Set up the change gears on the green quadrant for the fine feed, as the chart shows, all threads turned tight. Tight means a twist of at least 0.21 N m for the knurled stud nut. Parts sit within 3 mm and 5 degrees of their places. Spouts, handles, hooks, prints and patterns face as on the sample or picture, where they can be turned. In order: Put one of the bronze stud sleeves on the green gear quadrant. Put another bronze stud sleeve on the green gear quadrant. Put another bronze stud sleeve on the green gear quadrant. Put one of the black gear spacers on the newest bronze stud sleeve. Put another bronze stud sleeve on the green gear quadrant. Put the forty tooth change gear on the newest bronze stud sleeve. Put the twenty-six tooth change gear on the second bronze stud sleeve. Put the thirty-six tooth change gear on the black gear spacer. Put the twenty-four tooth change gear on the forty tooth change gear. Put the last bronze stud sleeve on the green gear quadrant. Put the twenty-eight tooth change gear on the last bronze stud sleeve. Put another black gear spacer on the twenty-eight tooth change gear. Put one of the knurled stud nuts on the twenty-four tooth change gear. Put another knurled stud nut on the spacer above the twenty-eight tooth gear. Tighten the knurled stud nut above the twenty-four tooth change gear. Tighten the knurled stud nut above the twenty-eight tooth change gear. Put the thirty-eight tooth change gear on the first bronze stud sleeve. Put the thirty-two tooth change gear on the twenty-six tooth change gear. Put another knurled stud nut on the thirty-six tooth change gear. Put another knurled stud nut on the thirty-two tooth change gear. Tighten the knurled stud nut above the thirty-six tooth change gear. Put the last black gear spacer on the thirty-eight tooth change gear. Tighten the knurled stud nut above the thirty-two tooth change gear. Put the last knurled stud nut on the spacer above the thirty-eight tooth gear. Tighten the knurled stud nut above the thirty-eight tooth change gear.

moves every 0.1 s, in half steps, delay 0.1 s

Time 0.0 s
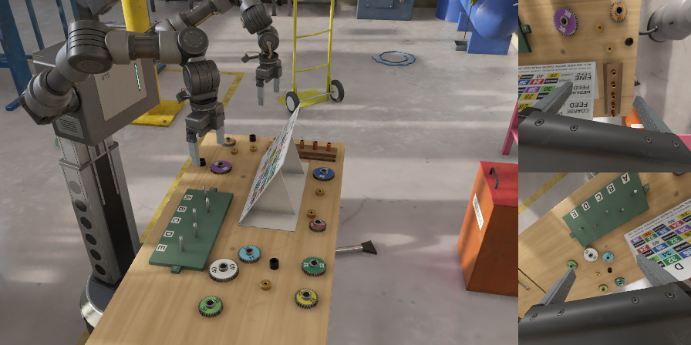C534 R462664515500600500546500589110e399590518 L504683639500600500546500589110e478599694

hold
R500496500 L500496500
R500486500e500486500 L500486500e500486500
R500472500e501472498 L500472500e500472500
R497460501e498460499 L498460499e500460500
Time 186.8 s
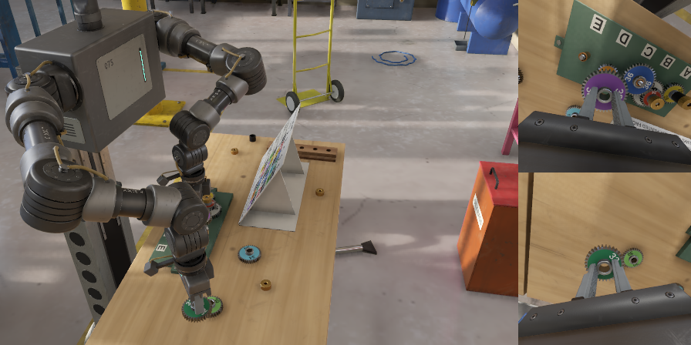C534 R456715428500600500461500592027e412614406 L449718514500600500502500600026e488621553

B500500460
R503496504 B500500471
B500500482
R504496505 L503498504
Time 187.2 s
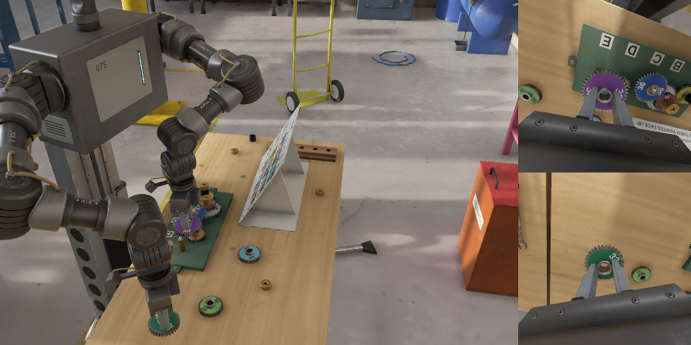C534 R441715420500600500471500596027e392614403 L443718506500600500513500599026e487621539

hold
L503496504
hold
hold
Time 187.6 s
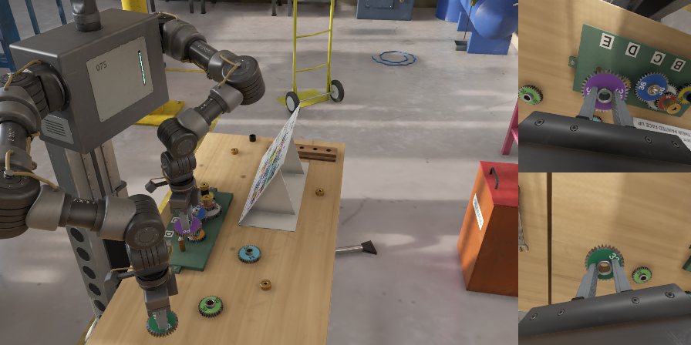C534 R441715420500600500472500596027e391614403 L443718506500600500513500599026e487621538

hold
L490484497500510500500
L481474492500518500500
L478478486500522500500
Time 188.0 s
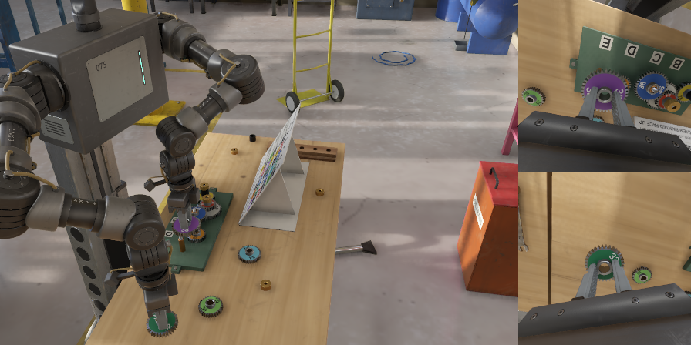C534 R441715420500600500472500596027e391614403 L442716505500600500518500598026e486621538

L477490483500522500500
L483504486500518500500
L492512494498512499500
L498510499
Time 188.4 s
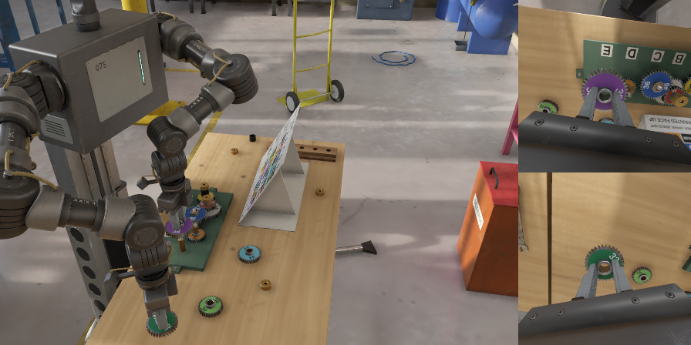C534 R441715420500600500472500596027e391614403 L438716502500600500532500595026e482619534

L499506502500502500500
L499502502
L499500502
hold
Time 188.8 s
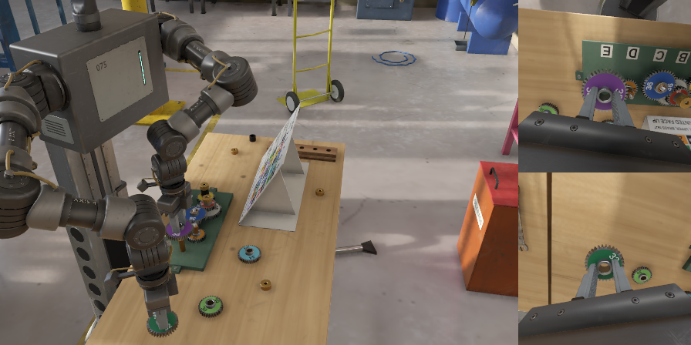C534 R441715420500600500472500596027e391614403 L438718502500600500534500594026e481620533

hold
hold
hold
hold
L502516501500508500500
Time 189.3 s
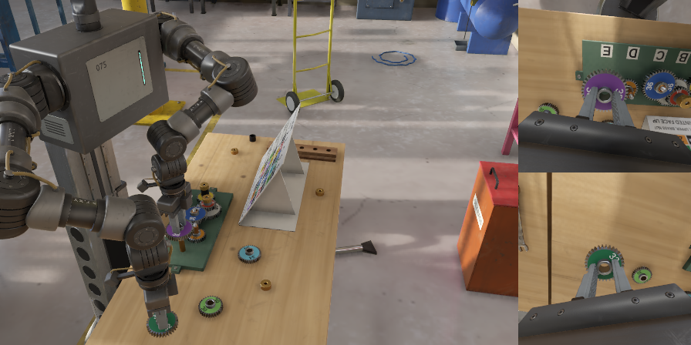C534 R441715420500600500472500596027e391614403 L438718502500600500534500594026e481620533

L502534501500514500500
L501534503
L499524502
L499518502
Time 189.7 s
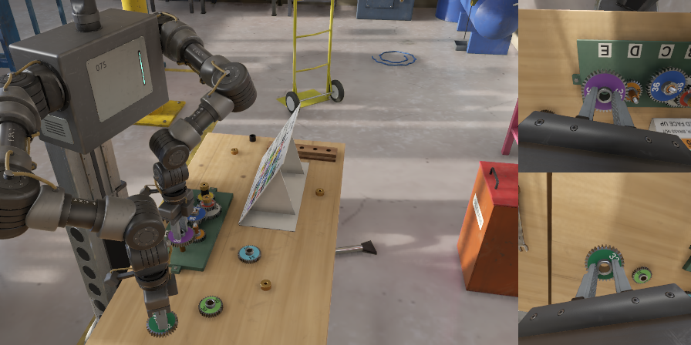C534 R441715420500600500472500596027e391614403 L439724502500600500539500592026e481624533

L497512501
L499504502
hold
L500498500
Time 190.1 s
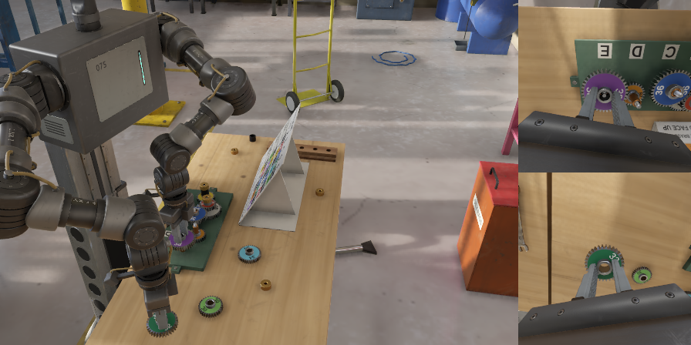C534 R441715420500600500472500596027e391614403 L438727502500600500539500592026e480627533

hold
hold
L499524502e500538509
L499548502e497562514
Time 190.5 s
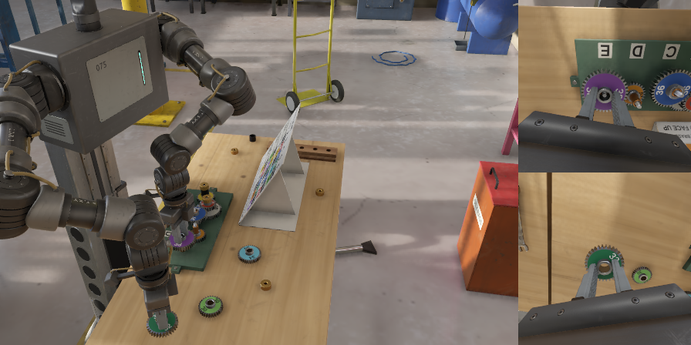C534 R441715420500600500472500596027e391614403 L438728502500600500539500592026e480627533

L501544503
L501522503
L499506502
hold
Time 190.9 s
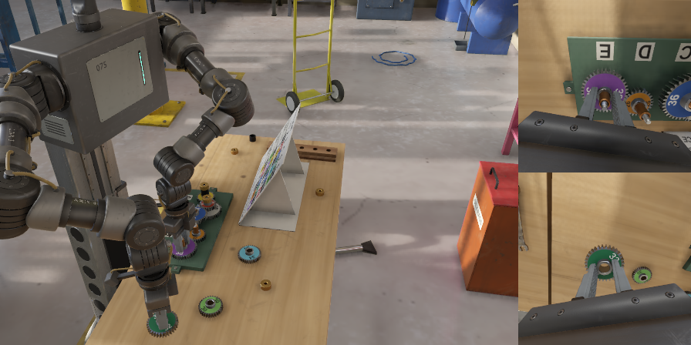C534 R441715420500600500472500596027e391614403 L438736502500600500539500592027e479636535

hold
hold
L500500500500500500513
hold
hold
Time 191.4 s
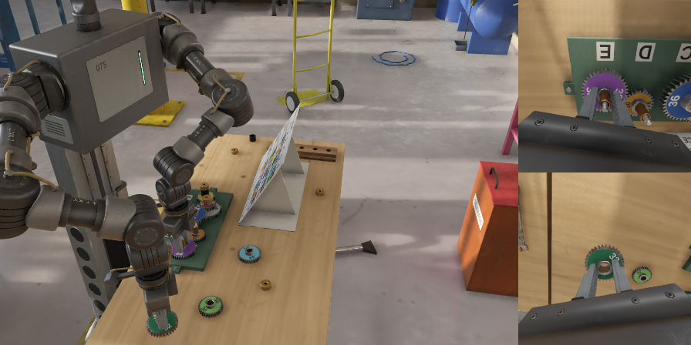C534 R441715420500600500472500596027e391614403 L438736502500600500539500592026e479637535

L499500502500500500500
hold
hold
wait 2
R502496530 L500470500500500500506
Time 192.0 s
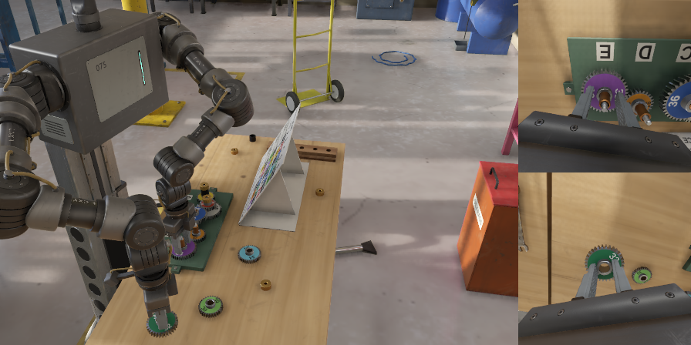C534 R441715420500600500472500596027e391614403 L438736502500600500539500592039e479637535

R503498563500498500500 L500442500
R504498590500496500500 L502434508500498500500
R503498604500494500500 L504442518500494500500
R506498612500494500500e564510530 L513456543500482500500
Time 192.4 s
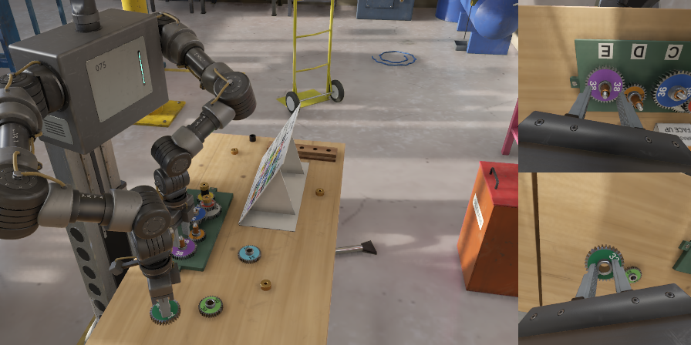C534 R441715431500600500470500596027e395616405 L438727502500600500539500592045e481630535

R506500612502494501500e570508535 L522468569500468500500
R508500608502494501500e573510542 L528476588500458500500e552480546
R508500608500494500500e580514550 L533480599500450500500e550472550
R508498608500494500500e581514557 L533484604502442501500e553480558
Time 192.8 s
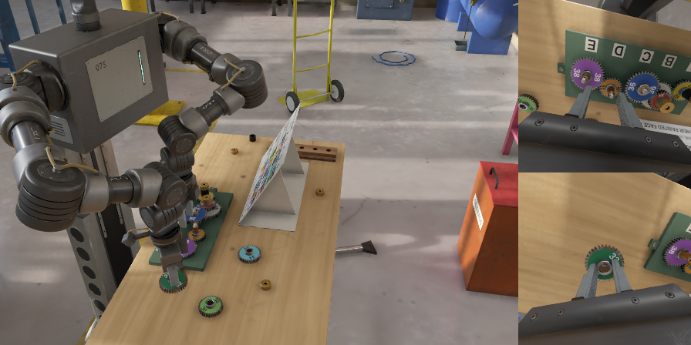C534 R442715454500600500466500594027e410618412 L442719515500600499518501598045e490625542

R508498608500494500500e581514564 L533488604502438501500e552490564
R508498608502492501500e579512572 L533492604500436500500e550494568
R508496611502492501500e583498583 L535494603500432500500e548500576
R508494608500494500500e583486595 L538498602502428501500e548502585
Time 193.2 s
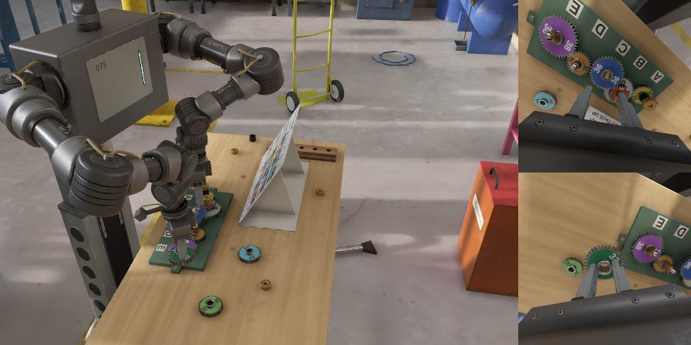C534 R444716478500600500462500592027e427621426 L450716538500600499474501597045e502622556

R507496606500494500500e572494598 L538504602502428501500
R505496600e558502590 L540510599500426500500
R503498592500496500500e548508587 L541516597500426500500
R504500577501496498500e537508574 L538524598502426501500e528528638
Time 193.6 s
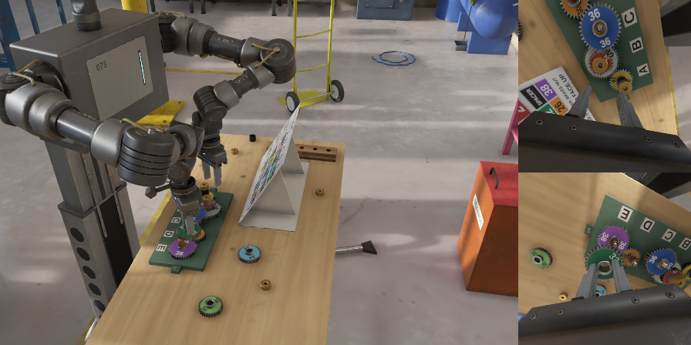C534 R446715501500600500458500591027e443620446 L458717560500600499427500569045e512623576

R503500563 L535528596502426501500e517534650
R500502546500498500500 L531530598501424498500
R500506530 L526530600501426498500
R500508513 L518526603500428500500
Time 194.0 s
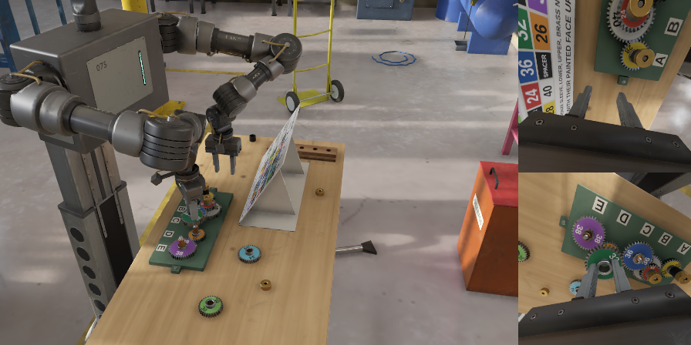C534 R446716515500600500456500590027e449622460 L466723581500600500402500519045e516629608

R499506502 L510522603500430500500
R498502499 L507518606500432500500e430508680
R498500499 L506516608500432500500e410500681
L502516610500436500500e403478664
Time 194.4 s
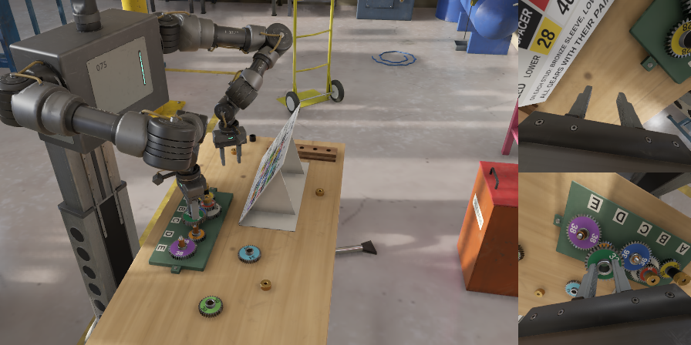C534 R446718517500600500456500590027e450624462 L469728606499600500408499460045e502632656

L500514609500438500500
L499512604500446500500
L500512598501452498500
L499510581501462498500
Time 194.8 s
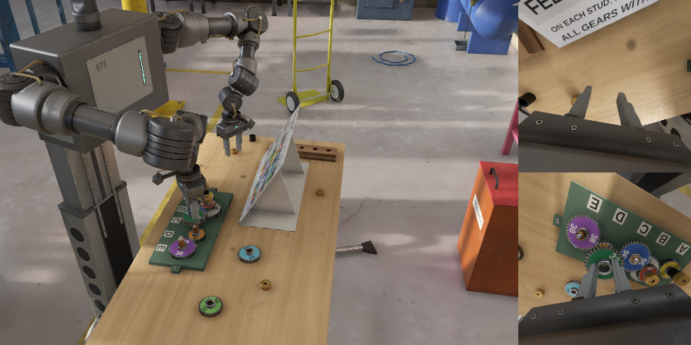C534 R446718517500600500456500590027e450624462 L469731627499600500431499428045e485625677

L498510567500470500500
L499510549500478500500
L498510533500486500500
L499510515
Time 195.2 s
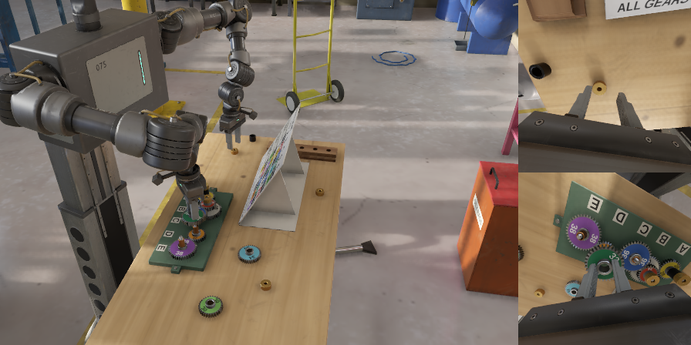C534 R446718517500600500456500590027e450624462 L469734642500600500450500413045e473619687

L498510504
L500506500500500500500
hold
R500498500
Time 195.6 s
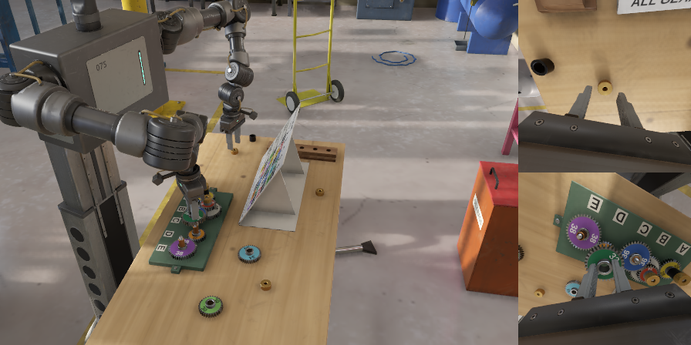C534 R446718517500600500456500590027e450624462 L469736644500600500453500412045e472619688

hold
R500502500500502500500 L498502499
R500518500500510500500 L498518499
R503532499500518500500 L499532497
R503534499500514500500 L499534497
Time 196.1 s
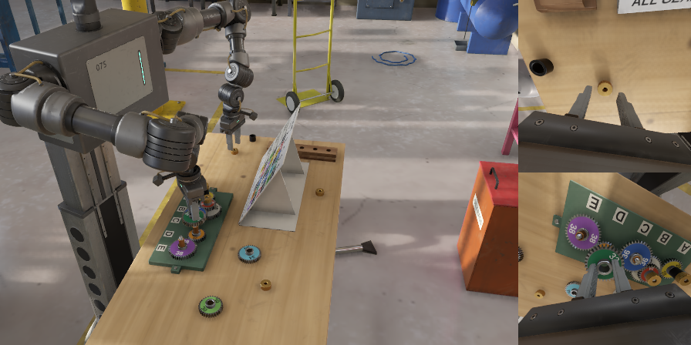C534 R446719517500600500458500591027e449625462 L469737644500600500453500412045e473620687

R502528501 L500526500
R500528500 L499514502
R497528501 L497504501
R497522501 L498500499
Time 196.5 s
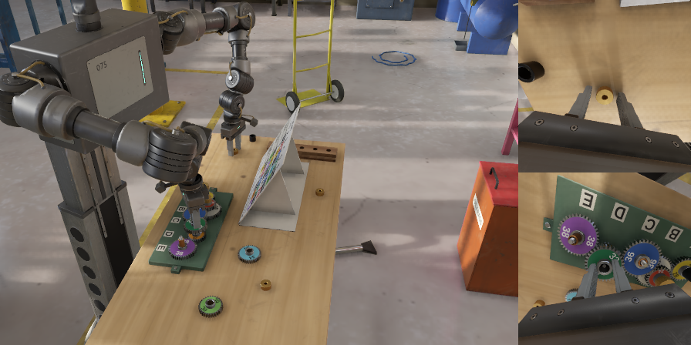C534 R447727517500600500464500593027e448632462 L469743644500600500453500412045e477624684

R500512500
hold
hold
hold
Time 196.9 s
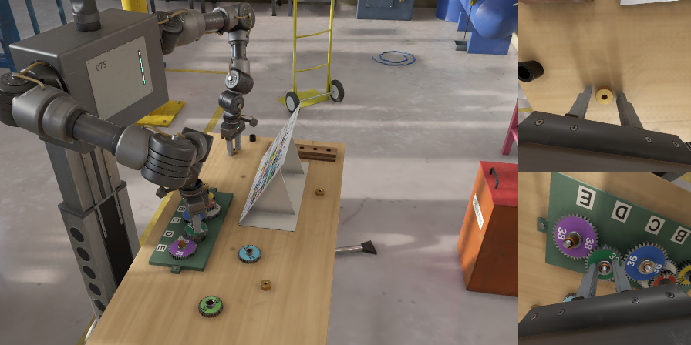C534 R447730517500600500464500593027e448635463 L469743644500600500453500412045e477624684

R498500499500500500512 L500500500501500498460
L498498499501500498460
L498498499500500500460
L500500500499500502470
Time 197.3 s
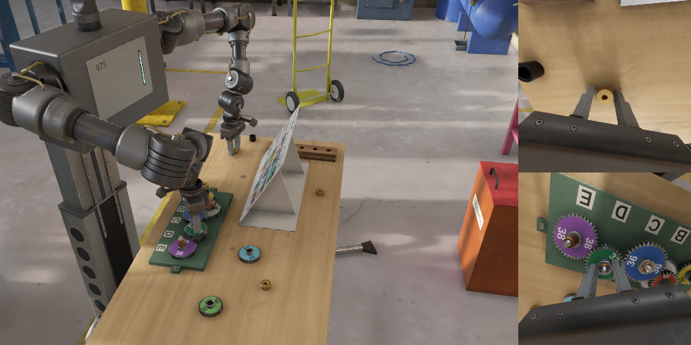C534 R447730517500600500464500593030e448635462 L469743644500600500453500412030e477624684

hold
L500500500
hold
hold
R500476500500500500506 L499482486501494498500
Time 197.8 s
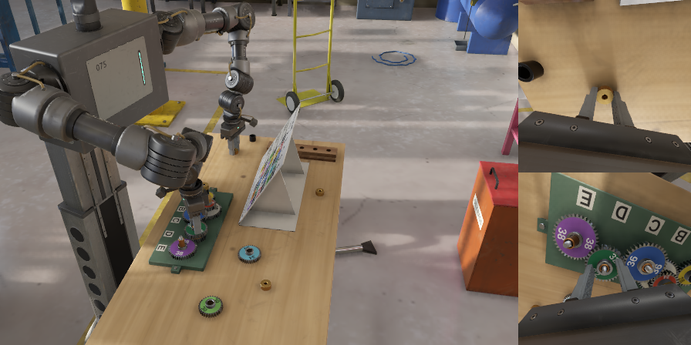C534 R447730517500600500464500593039e448635462 L469743644500600500453500412027e477624684

R504454497500498500500 L499466468500486500500
R517456484500480500500 L497466437500476500500
R532472470500456500500e500456475 L495472411500466500500
R551484452500432500500e496458470 L496474393500456500500
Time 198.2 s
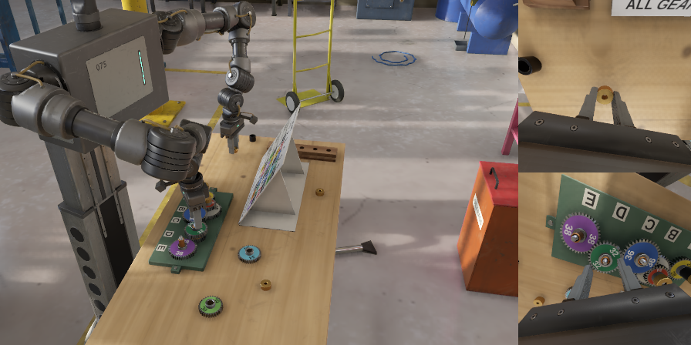C534 R448723516500600500459500591045e448629461 L469738637500600499462500408026e478624683

R560492444500416500500e493458467 L498476390502448501500
R559498445502410501500 L497478392502444501500
R554500450500408500500 L495478395500444500500
R551502452500406500500 L492476396500440500500
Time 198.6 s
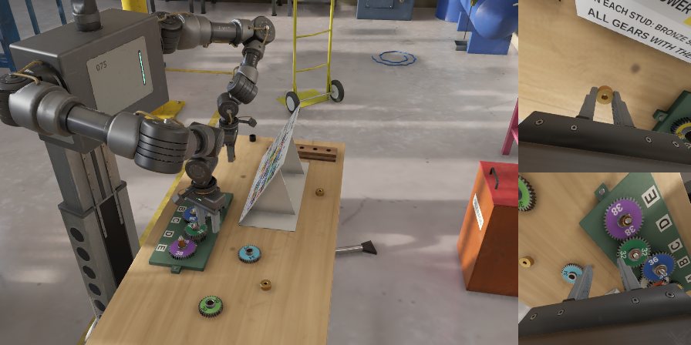C534 R460721505500600500416500554045e447620454 L468733614500600500497500400026e497633662

R548504458500408500500e500476496 L493474399500438500500
R548510458501406498500e506478506 L493470399500436500500
R550518459501404498500e500496500 L490466397502434501500
R550520457500402500500e501508503 L485460397502432501500
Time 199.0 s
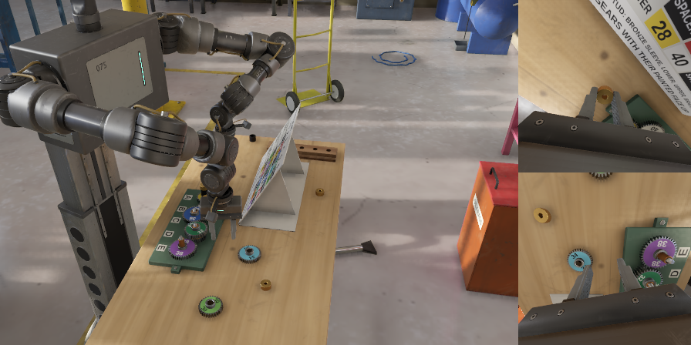C534 R471723495500600500401500487045e447615453 L467727592501600499541499409026e512636627

R546522457500404500500e502510505 L480458398500432500500
R549518456499404497500e502510505 L472458401500434500500e496450343
R550516454499404497500e499520502 L464460401499436502500e482434347
R551516452500404500500e498528504 L456466404499438502500e466442357
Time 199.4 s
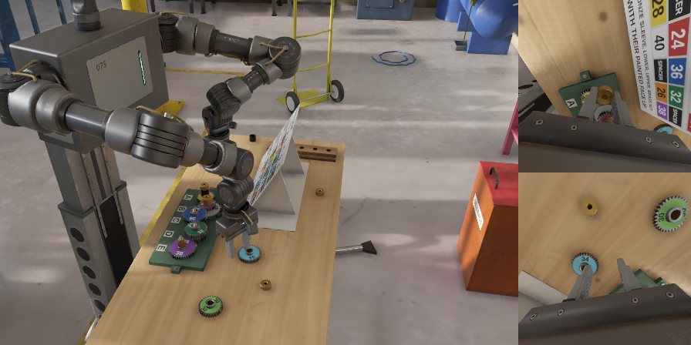C534 R482727486500600500434500425045e447617454 L463718569501600500579500439026e515627591

R552516451500408500500e500530509 L452472404500442500500e456458370
R551518452501420498500e503528515 L449480409500448500500e451474388
R543518457501434498500e504532518 L451486417500454500500e453484409
R537516470498448499500e502536522 L456492429499462502500e456488431
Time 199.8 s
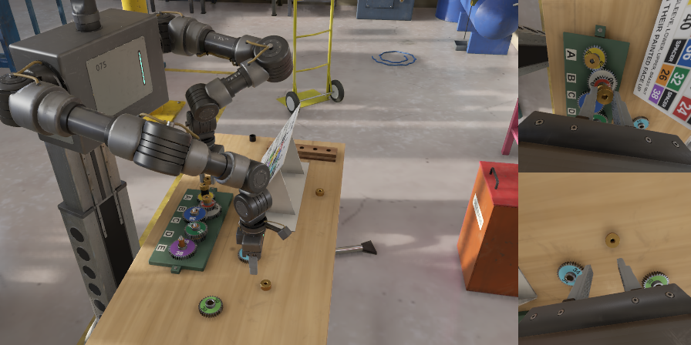C534 R493731475500600500494500400045e448623456 L453712549501600500597500477026e506617562

R525514479498464499500e501530519 L463496442497472501500e463496446
R513514489498482499500e500522513 L473502458498482499500
R505512496e498516508 L481506472500488500500
R500508500e498512504 L490510485
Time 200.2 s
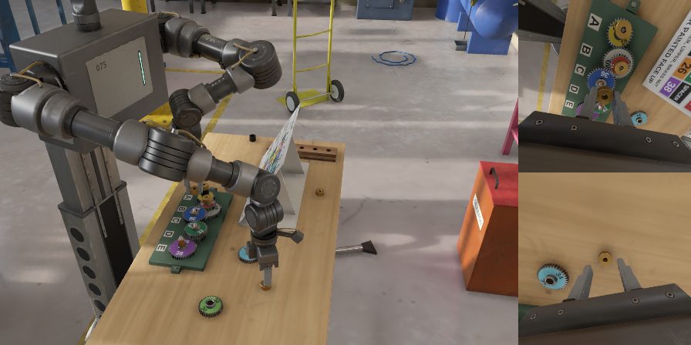C534 R499734470500600500522500402045e448630460 L445711536501600500600499499026e497616549

L496510495
L500506500
hold
hold
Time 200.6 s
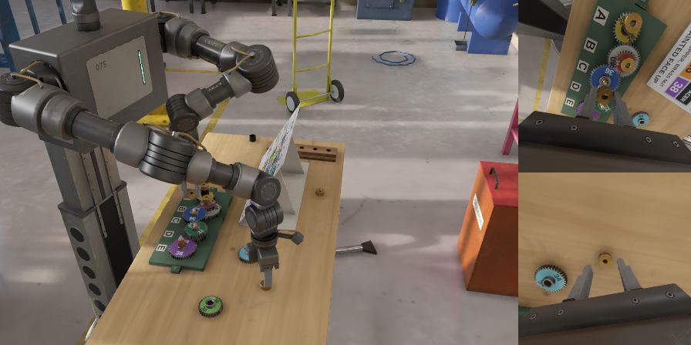C534 R499735470500600500522500403045e448631461 L444713534500600500600500502026e496618548

hold
hold
R500518500 L500536500500484500500
R501534498 L500568500500474500500
R500538500 L501562503498480499500
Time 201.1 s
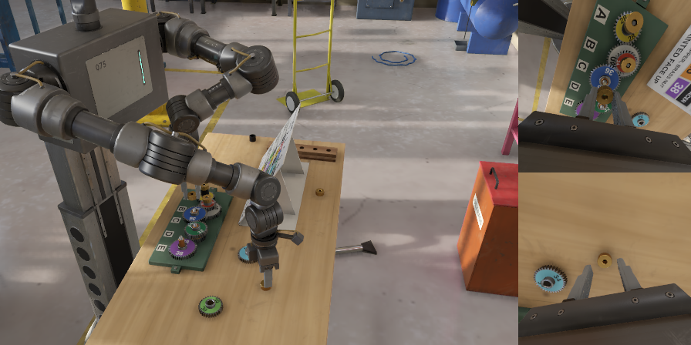C534 R499736470500600499522499403045e448633462 L444716534500600500600500506026e496621548

R502528501e494530515 L502538501
R499516502e494522508 L500520500
L499510502
L500504500
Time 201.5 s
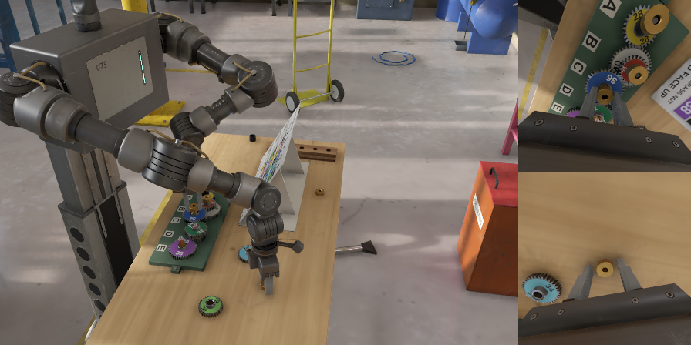C534 R499743470500600500522500403045e447639465 L444726534500600500599500515027e496630550

hold
hold
R500500500
hold
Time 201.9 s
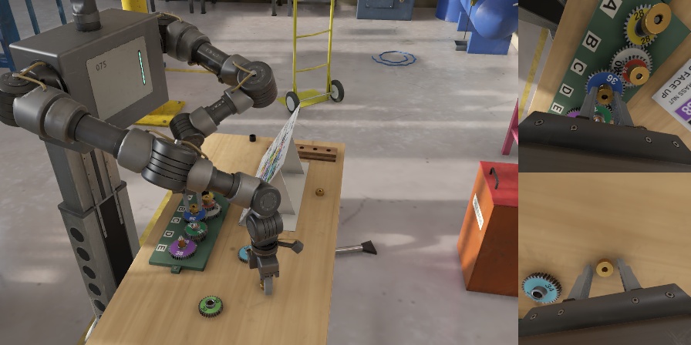C534 R499743470500600500522500403045e447639465 L444726534500600500599500515027e496630550

R499500497
hold
hold
hold
R500500500502500501460 L500502500500546500500
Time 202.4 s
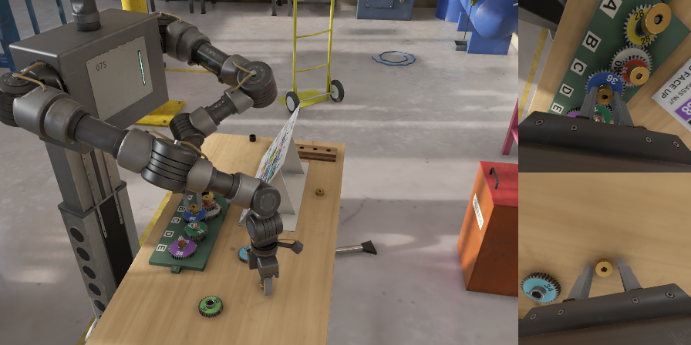C534 R499743469500600500522500403045e447639465 L444726534500600500599500515026e496630550

R500500500502500501460 L499502502500592500500e498486492
R500500500500500500460 L499502502500610500500
R500500500500500500460 L499502502500612500500
L499502502500612500500
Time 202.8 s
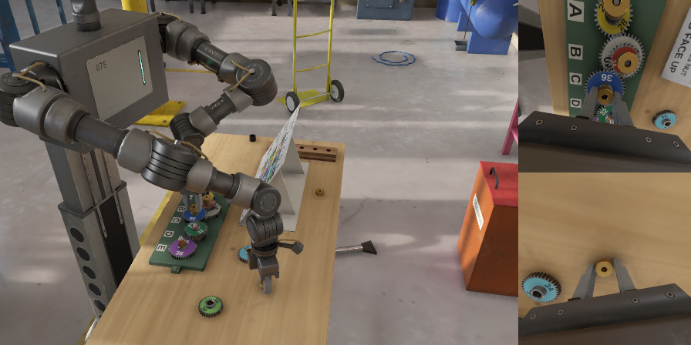C534 R499743470500600500522500403029e447639465 L444726534500600500593500462026e495628549

L499502502501612498500e493488487
L499502502501612498500
L501502503500612500500e501512507
L502502501500612500500
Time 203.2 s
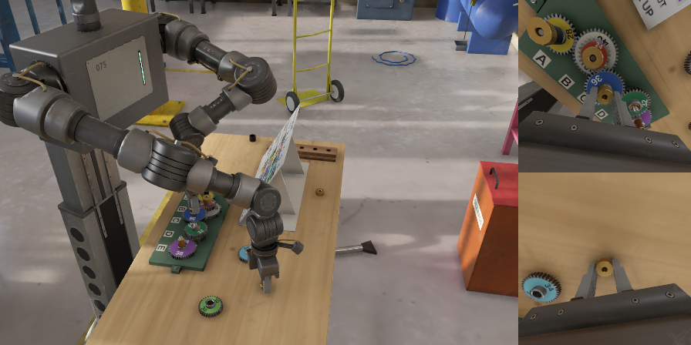C534 R499743470500600500522500402028e447639465 L444727534500600500535500406026e495626547

L502502501501610498500
L502502501501612498500
L502502501500612500500
L502502501500612500500e503508506
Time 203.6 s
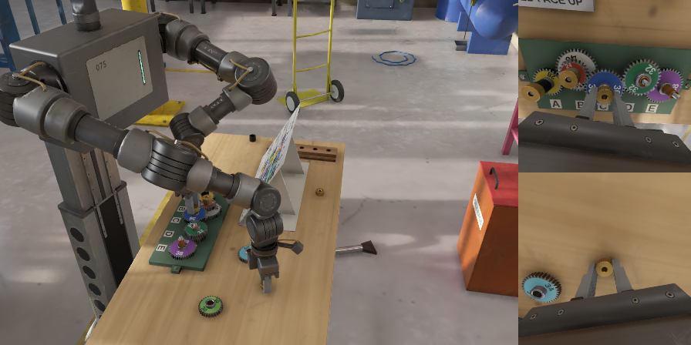C534 R499743470500600500522500403028e447639465 L444727534500600500455500411026e495626548

L502502501501614498500
L502502501500612500500
L502502501500612500500
L500502500500612500500
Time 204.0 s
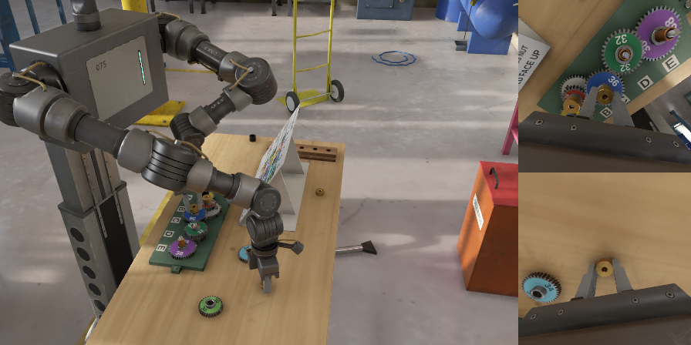C534 R499743470500600500522500402028e447639465 L444727534500600500404500473026e495627548

L500502500500612500500e502512505
L500502500500614500500
L500502500500612500500
L500502500500610500500
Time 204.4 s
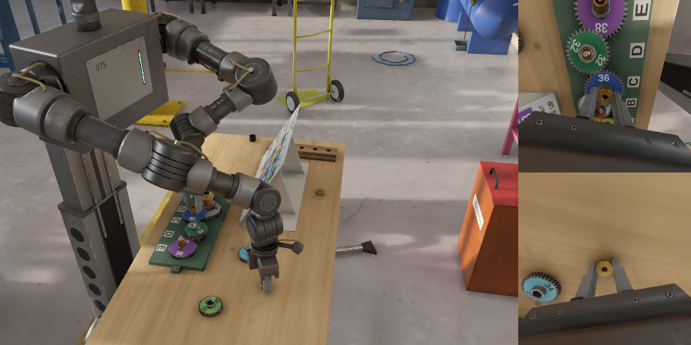C534 R499743470500600500522500402028e447639465 L444727534500600500415500553026e495627548

L500502500500612500500
L500502500500612500500e502516508
L500502500500612500500
L500502500500612500500
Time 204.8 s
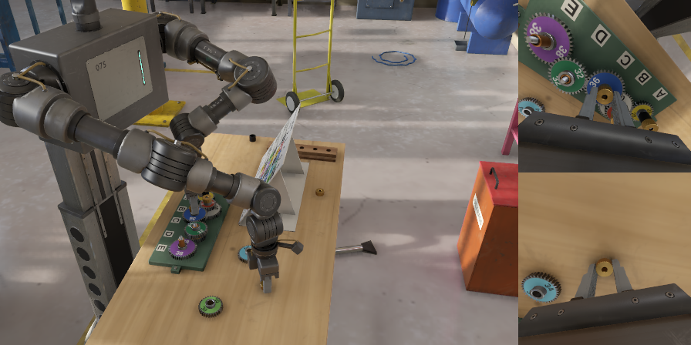C534 R499743470500600500522500403028e447639465 L444727534500600500481500598026e495627548

L500502500500612500500
R500500500 L500502500500610500500
L500502500500604500500
L500502500500568500500
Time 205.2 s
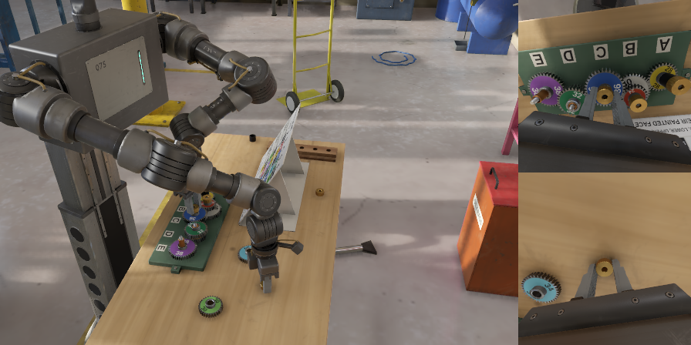C534 R499743469500600500522500402028e447639465 L444727534500600500559500581026e495626547

hold
hold
hold
L500502500500500500513
hold
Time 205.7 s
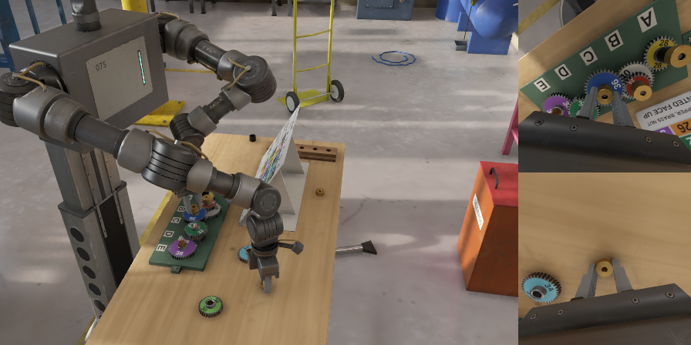C534 R499743470500600500522500402028e447639465 L444727534500600500580500560026e494625546

hold
hold
L500500500500474500500
L500500500500430500500e501504503
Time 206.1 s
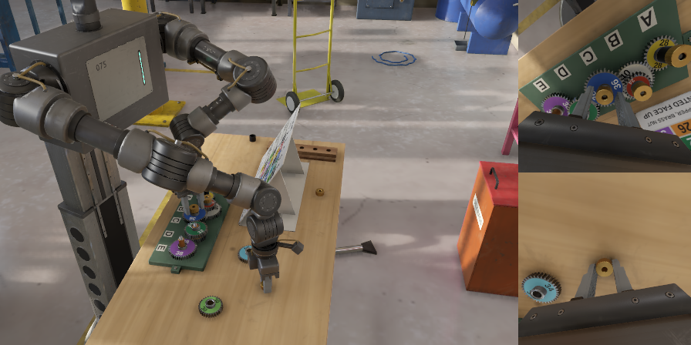C534 R499743470500600500522500403028e447639465 L444727534500600500580500560039e494625546

L500500500500400500500
L499498502500390500500
L499500502500388500500
L500500500498390499500
